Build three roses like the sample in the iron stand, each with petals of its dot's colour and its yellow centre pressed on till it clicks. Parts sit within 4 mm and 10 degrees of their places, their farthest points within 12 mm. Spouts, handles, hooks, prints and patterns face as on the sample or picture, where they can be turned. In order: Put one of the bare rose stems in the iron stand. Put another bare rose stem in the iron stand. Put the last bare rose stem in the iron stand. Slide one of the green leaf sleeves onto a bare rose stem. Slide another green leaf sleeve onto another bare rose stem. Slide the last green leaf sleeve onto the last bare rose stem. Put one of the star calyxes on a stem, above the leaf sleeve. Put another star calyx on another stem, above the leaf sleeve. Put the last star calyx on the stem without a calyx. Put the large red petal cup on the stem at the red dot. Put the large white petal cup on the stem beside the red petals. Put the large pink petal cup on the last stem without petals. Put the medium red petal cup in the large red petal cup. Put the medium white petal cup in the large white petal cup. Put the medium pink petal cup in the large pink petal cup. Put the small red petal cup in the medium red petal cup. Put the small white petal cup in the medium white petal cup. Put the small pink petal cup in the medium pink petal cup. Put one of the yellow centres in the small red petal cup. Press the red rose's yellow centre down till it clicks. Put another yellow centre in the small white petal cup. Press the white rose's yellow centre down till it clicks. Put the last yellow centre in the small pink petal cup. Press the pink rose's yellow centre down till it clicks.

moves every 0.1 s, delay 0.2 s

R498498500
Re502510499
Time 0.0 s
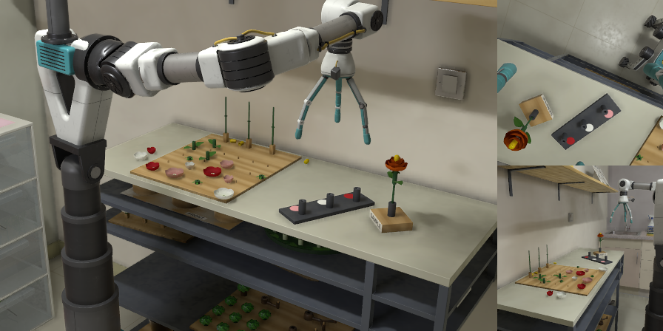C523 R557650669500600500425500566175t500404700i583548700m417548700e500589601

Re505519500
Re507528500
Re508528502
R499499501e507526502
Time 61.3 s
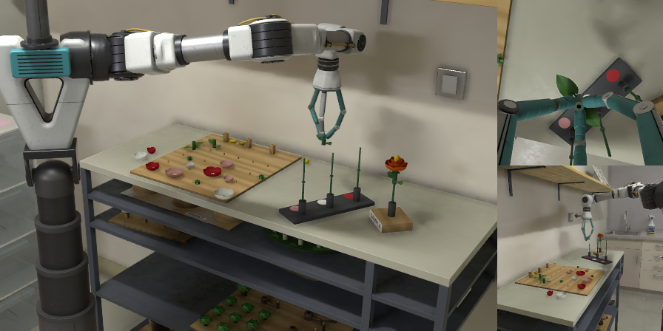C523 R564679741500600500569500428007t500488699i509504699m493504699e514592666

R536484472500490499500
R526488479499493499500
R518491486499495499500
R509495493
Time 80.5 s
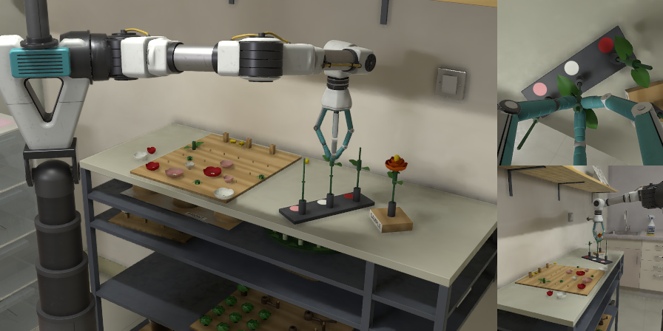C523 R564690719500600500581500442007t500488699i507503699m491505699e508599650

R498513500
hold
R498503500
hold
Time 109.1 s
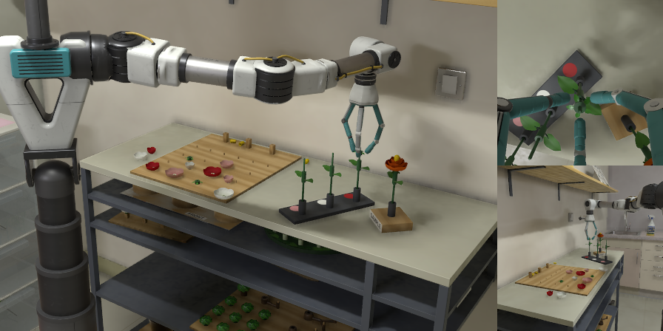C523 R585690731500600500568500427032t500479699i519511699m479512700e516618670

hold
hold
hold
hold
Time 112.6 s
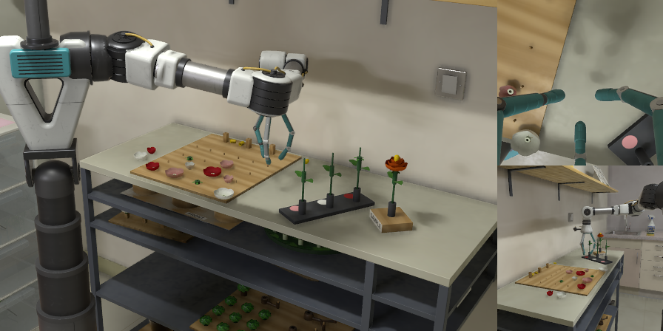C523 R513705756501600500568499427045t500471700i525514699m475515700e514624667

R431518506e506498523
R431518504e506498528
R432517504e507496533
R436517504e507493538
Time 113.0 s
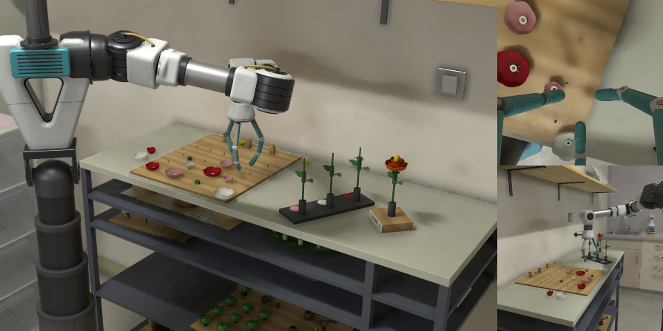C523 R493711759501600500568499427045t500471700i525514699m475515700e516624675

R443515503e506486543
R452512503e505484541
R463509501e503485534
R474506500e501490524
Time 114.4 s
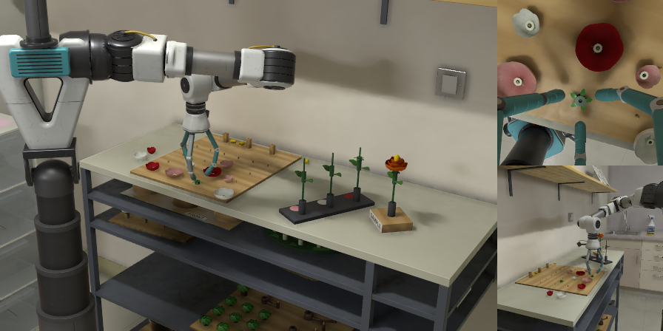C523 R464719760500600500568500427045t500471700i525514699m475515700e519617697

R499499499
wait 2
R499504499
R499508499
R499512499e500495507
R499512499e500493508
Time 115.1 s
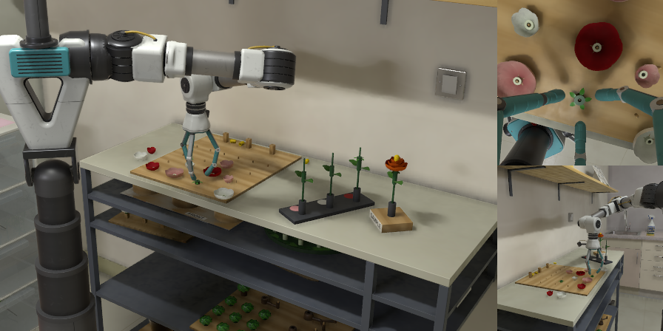C523 R464720760500600500568500427045t500471700i525514699m475515700e519617697

R498511499e500495507
R499509499
hold
hold
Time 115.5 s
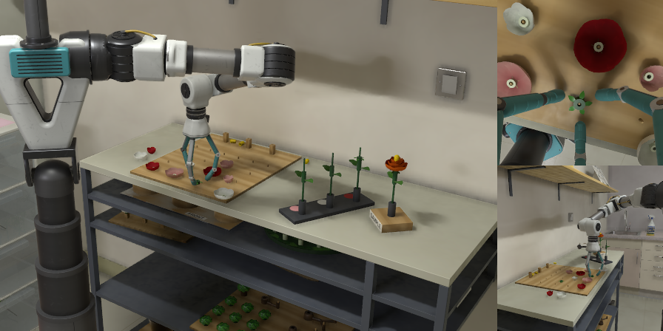C523 R464725760500600500568500427045t500471700i525514699m475515700e519615700

hold
Rt500503500i498499500m503498500
Rt500505500i496498500m504497500
Rt500505500i496498500m505497500
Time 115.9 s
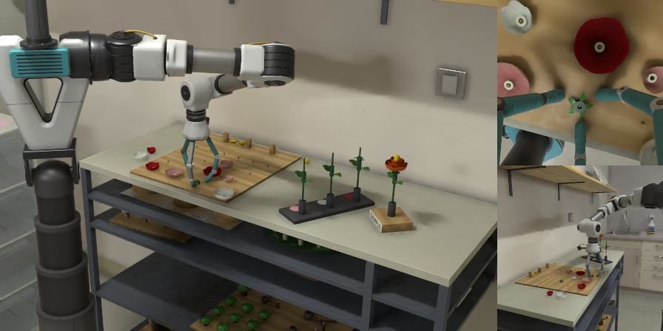C523 R464725760500600500568500427045t500471700i525514699m475515700e519615700

Rt500505500i496498500m505497500
Rt500505500i496498500m505497500
Ri496498500
Rt500501499i499500499m501499499
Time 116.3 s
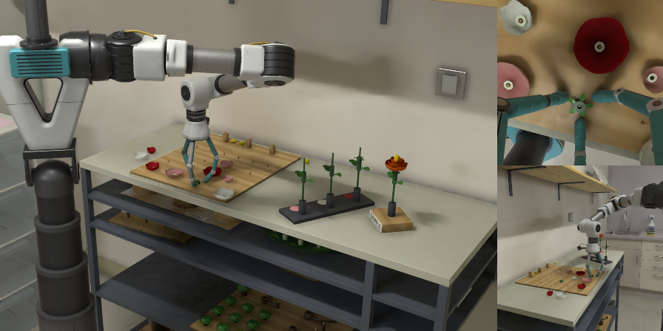C523 R464725760500600500568500427032t500478700i520512699m481511700e519615700

Ri500500499
hold
hold
Rt500501500
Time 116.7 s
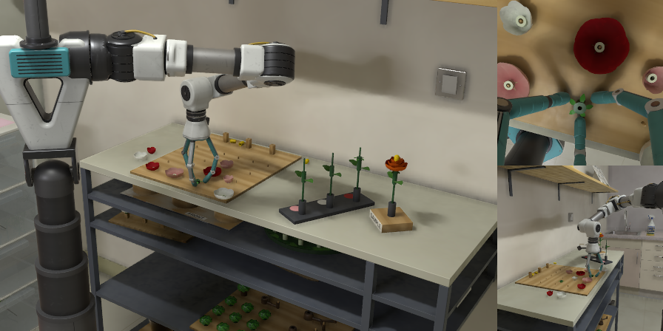C523 R464725760500600500568500427031t500478699i520512699m481511699e519615700

hold
hold
R498493499m501500500
R500486498
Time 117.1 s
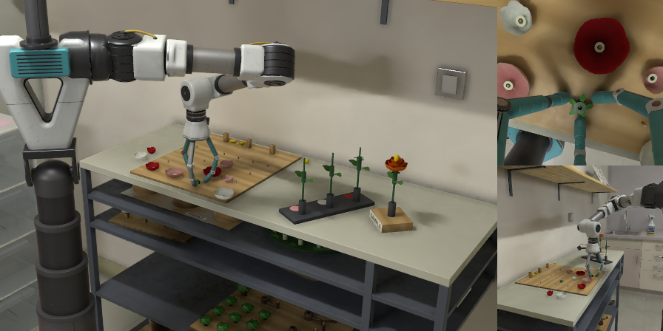C523 R464725760500600500568500427031t500478699i520512699m481511699e519615700

R506480495
R516478491m501499500
R531476484
R544474478e494506433
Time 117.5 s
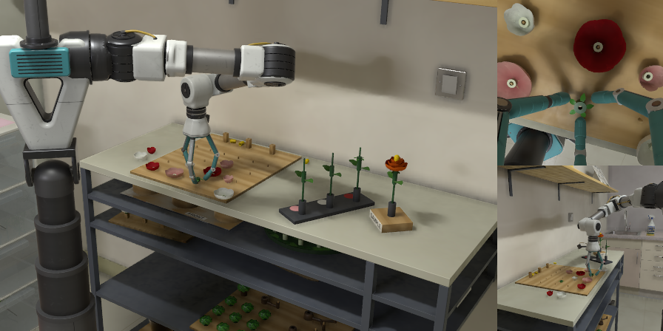C523 R466720759500600500568500427032t500478699i520512699m481511699e519616695

R554472472e490504423
R559471470i499499500e486502425
R560471469e483498434
R560471470e482497442
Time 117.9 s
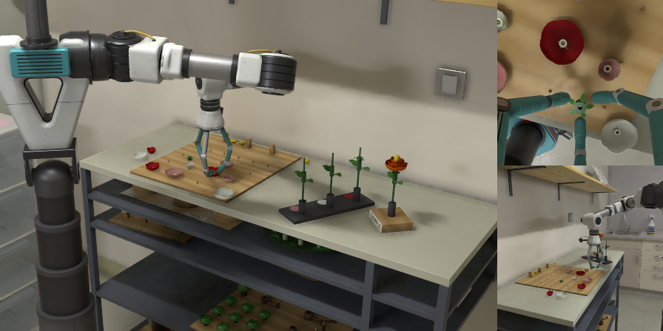C523 R480713753500600501568500427032t500478699i520512699m481511699e516617672

R560471471e482496451
R560472471i499500500e483495459
R560471471e484495465
R560472471e486493471
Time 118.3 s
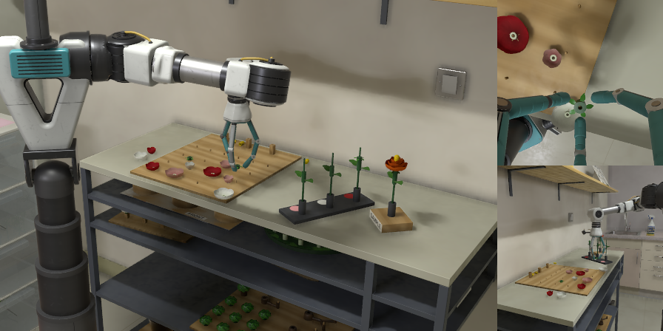C523 R503702742500600501568501427031t500478699i520512699m481511699e510616653

R561471471i499499500e489493478
R560471471e491494484
R560471471e494495489
R560471472
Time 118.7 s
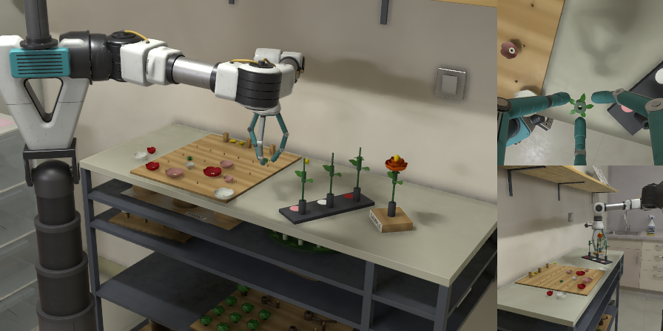C523 R521694733500600501568501427031t500478699i520512699m481511699e506613644

R559472472
R557473473e502492503
R550476476e503493505
R542479480e505496508
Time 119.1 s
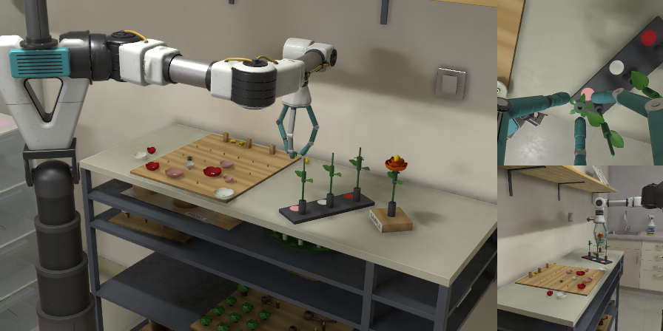C523 R542685724500600501568501427031t500478699i520512699m481511699e504610641

R530484486
R521488490
R511493495
hold
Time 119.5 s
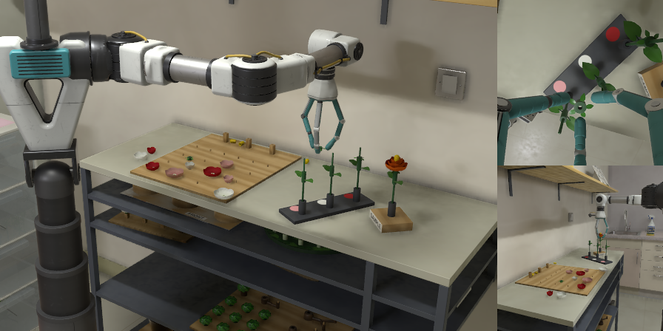C523 R557678717500600501568501427031t500478699i520512699m481511699e505609642

hold
hold
hold
hold
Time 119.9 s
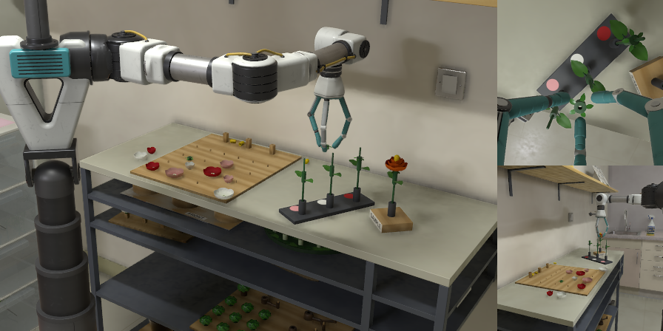C523 R558678716500600500568500427031t500478699i520512699m481511699e505608643

R498499501
R498499502
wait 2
R503501505
R509504507
R513506510
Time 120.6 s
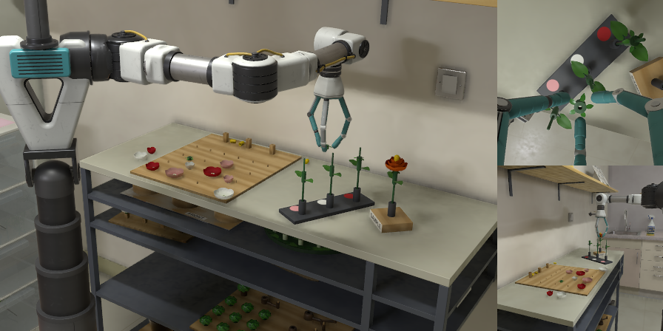C523 R559678717500600500568500427031t500478699i520512699m481511699e505608643

R513507509
R508506507
R504505504
R500504502
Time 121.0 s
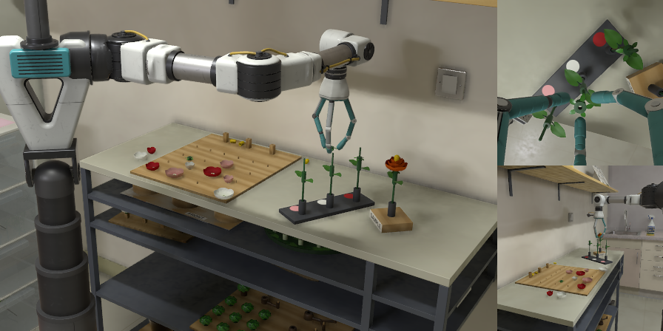C523 R563680719500600500568500427031t500478699i520512699m481511699e508608647

R499505501
R498506500
R498507500
R498508500
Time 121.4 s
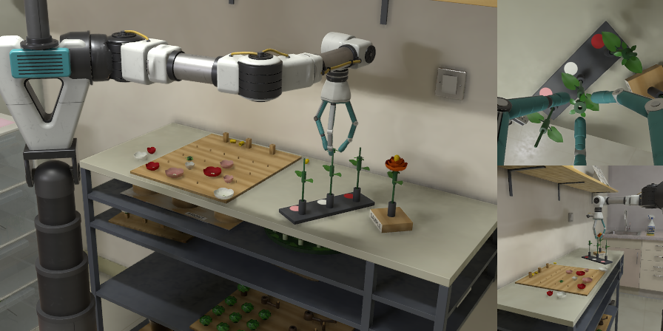C523 R563683720500600500568500427031t500478699i520512699m481511699e508609648

R498511501e503510505
R498515501
R499518501
R499517500
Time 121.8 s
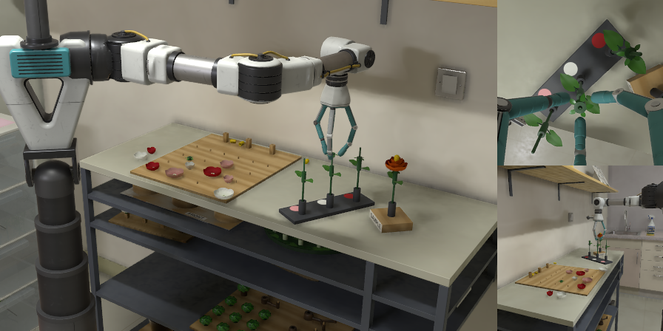C523 R563687720500600500568500427031t500478699i520512699m481511699e508611647

R499513500
R498507501
R498503501
hold
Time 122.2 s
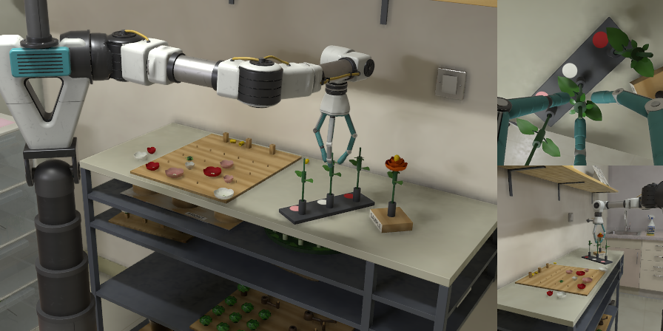C523 R563692719500600500568500427031t500478699i520512699m481511699e508613648

hold
hold
Rm500499500
Rt500499500i500500501m500500501
Ri501501500m499501500
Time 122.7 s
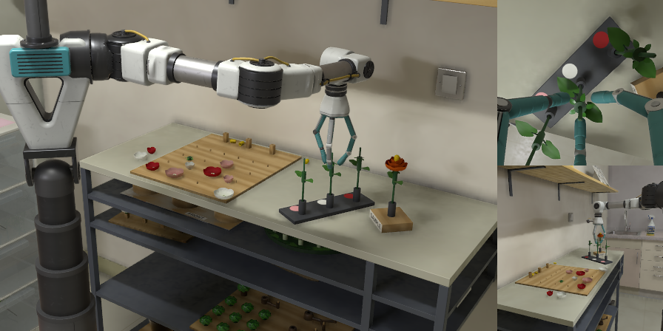C523 R563692720500600500568500427031t500478699i520512699m481511699e508613648

Rt500498500i502501500m499501500
Rt500498500i503501499m498501499
Rt500496500i502501500m497502500
Ri502501500
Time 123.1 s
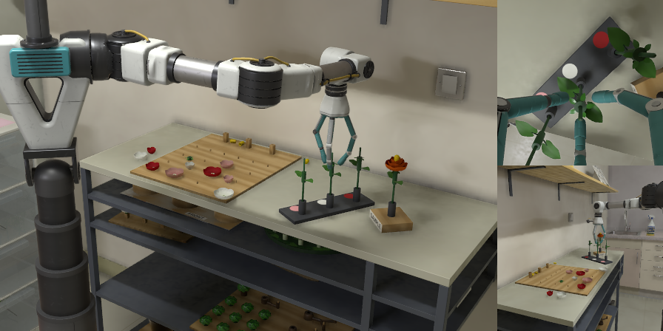C523 R563692720500600500568500427036t500476699i522513699m479512699e508613648

hold
Rm499500500
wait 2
R499492500t500498500i502501500m498501500
R498487501
R492484506
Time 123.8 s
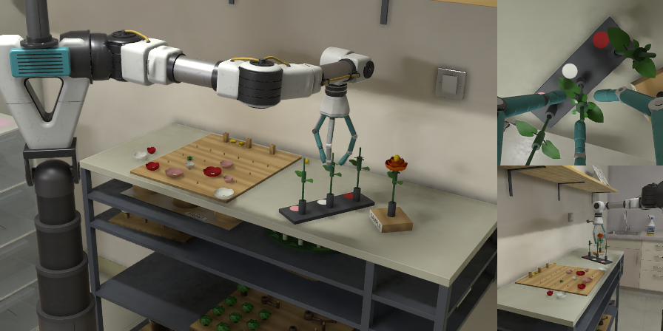C523 R563692719500600500568500427041t500473699i524514699m476513700e508613648

R484487512
R471493523e505503508
R460497533500499500500
R450501541
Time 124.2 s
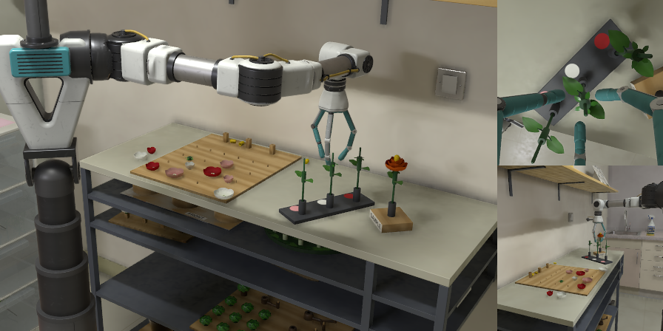C523 R559688722500600500568500427045t500471699i525515699m475514700e508611648

R446502545500498500500e510502520
R443504546e512502524
R443505547500498501500e513503528
R443506547e514503532
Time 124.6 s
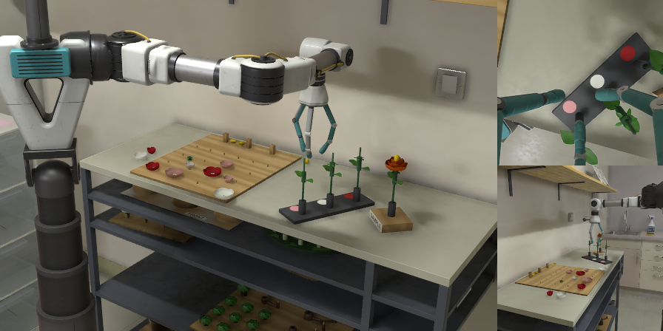C523 R545688734501600500569500428045t500471699i525515699m475514700e510612652

R443507547500498501500e514503535
R443508547e514503539
R443509546500498500500
R444511546
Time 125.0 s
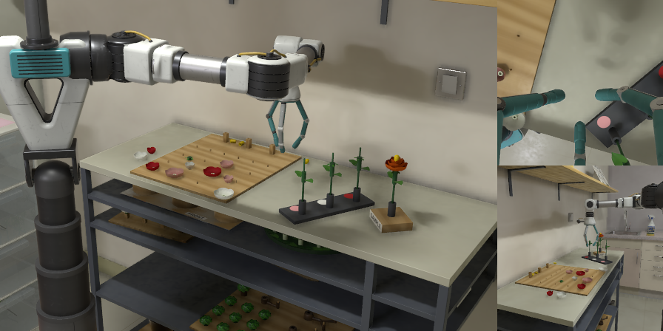C523 R526691750500600500571500429045t500471699i525514699m475514700e514612663

R444513545
R444516545500499500500
R444517545
R445519544501498500500
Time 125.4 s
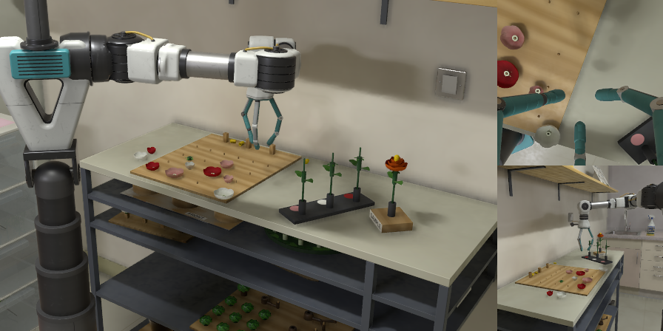C523 R508695765501600500572499430045t500471699i525514699m475514700e518611680

R446520544501498501500
R446522543501498501500
R446523543
R446525542500498500500
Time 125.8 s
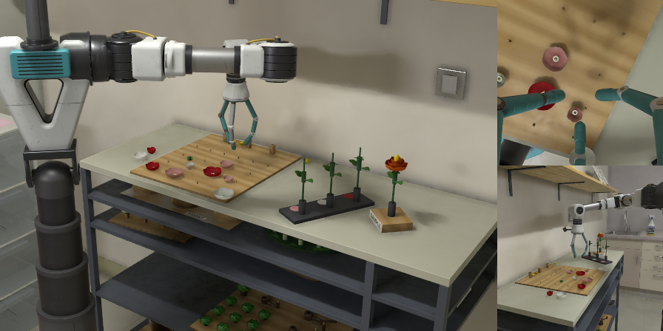C523 R490702780501600500573500432045t500471699i525514699m475514700e519611701

R447525542e485503567
R448524541e482501566
R450523539501499500500
R456520535
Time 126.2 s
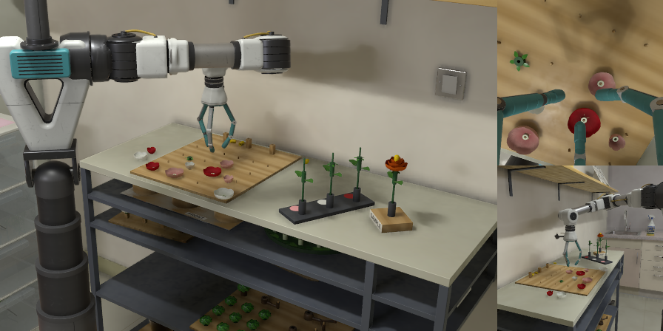C523 R472710795500600499574499433045t500471699i525514699m475514700e514612724

R463517529501498500500
R472512521
R480508514
R488503507
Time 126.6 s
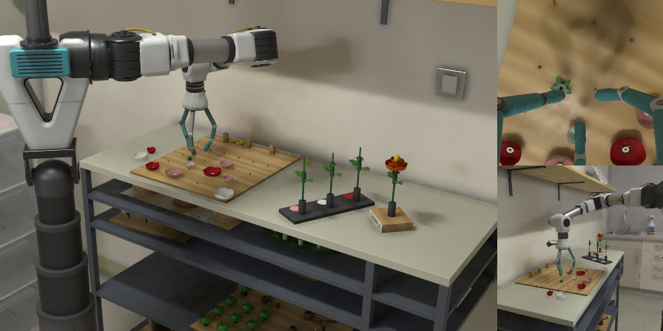C523 R458717807501600499575499434045t500471699i525514699m475514700e506614741

hold
hold
hold
hold
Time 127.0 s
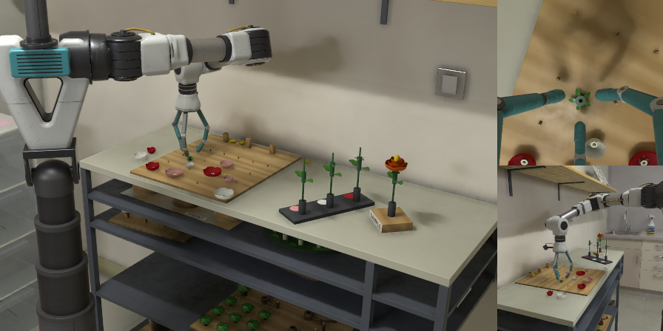C523 R454719810500600500576500435045t500471699i525514699m475514700e504614744

hold
R500499498
R500498497
hold
R500498497
hold
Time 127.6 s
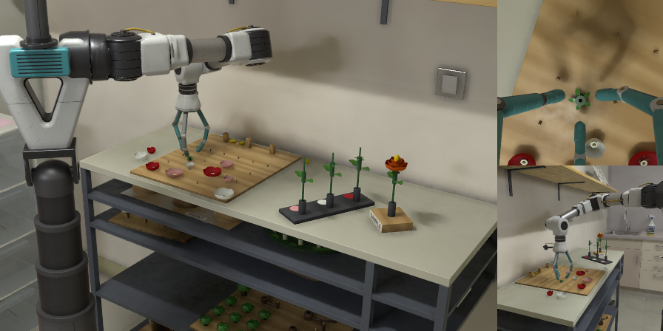C523 R454719809500600500576500435045t500471699i525514699m475514700e505614743

hold
hold
R499503499
R499508499
R499512499
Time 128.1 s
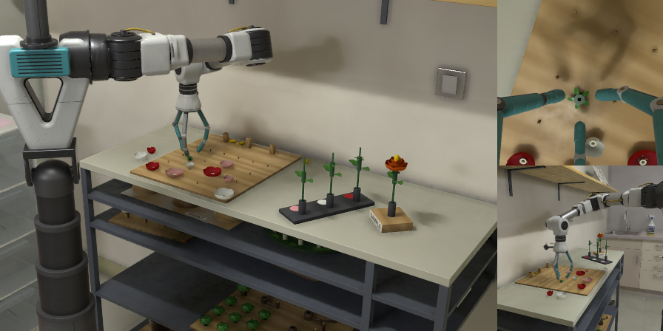C523 R454719809500600500576500435045t500471699i525514699m475514700e505614743

R499512499
R499511499
R499508499
hold
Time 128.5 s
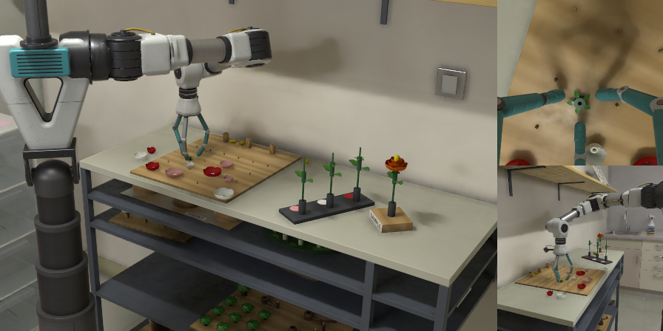C523 R454724809500600500576500435045t500471699i525514699m475514700e504615744

hold
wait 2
Rt500505500i495497500m505497500
R499499499i492495500
Rt500505500i496498500m505497500
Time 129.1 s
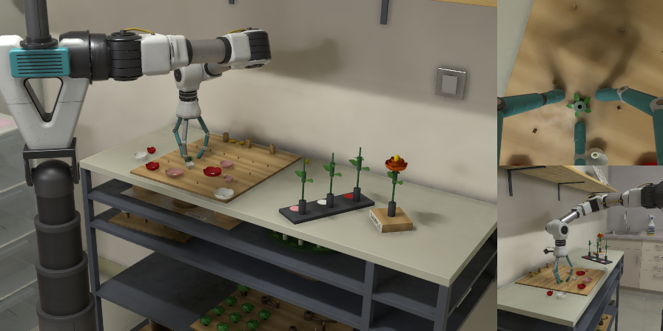C523 R454725809500600500576500435045t500471699i525514699m475514700e504616745

Rt500504500i496498500m505497500
Rt500501500i498499500m502499500
hold
Rm501499499
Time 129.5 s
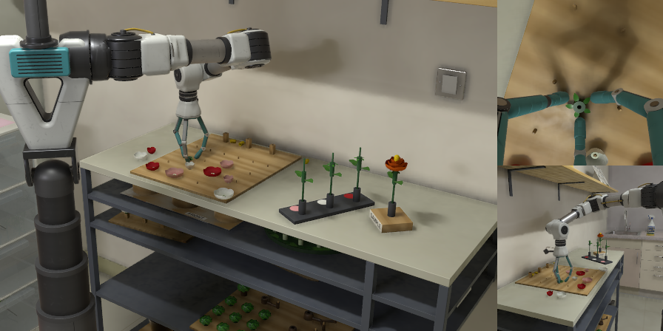C523 R454725809500600500576500435031t500478699i519511700m481511700e504616745

hold
Rt500501500
hold
hold
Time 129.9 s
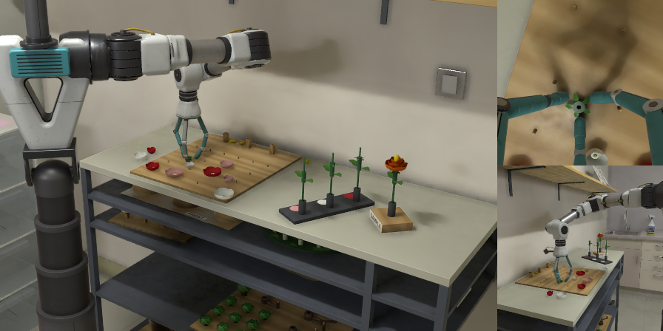C523 R454725809500600500576500435031t500477699i518510700m481511699e504616745

R499493498
R500486497
R504481493
R511479485
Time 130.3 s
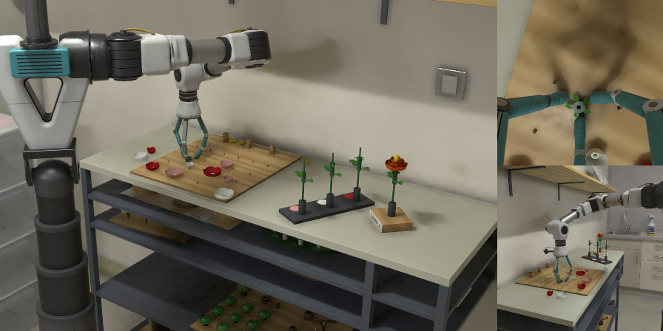C523 R454724809500600500576500435031t500477700i518510700m481511699e504615744

R522478473
R530477462
R538476454
R541475450
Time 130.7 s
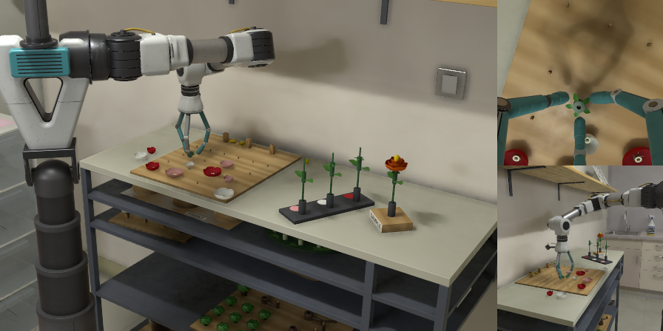C523 R459718804500600500576500435031t500477700i518510700m481511699e510613734

R542475449
R542475448
R542476448e511500425
R542476448e506503424
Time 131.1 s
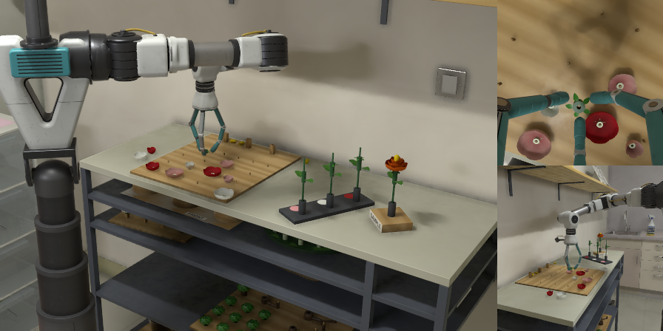C523 R473710788500600501576500435031t500477700i518510700m481511699e517612711

R542476448e501505427
R542476448
R542476449
R542476449e489499432
